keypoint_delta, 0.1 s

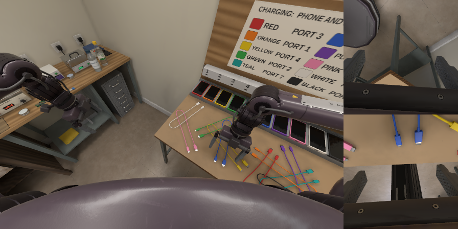R 238 529 159, -20 92 -34, 85 0 -52, 110. L -359 459 288, 25 97 3, -13 0 99, 110. Base. Head 0 55. Camera 637, 0 82 57, 100 0 0

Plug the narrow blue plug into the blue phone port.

R499520500535500479467500521 L500500500 B500500500
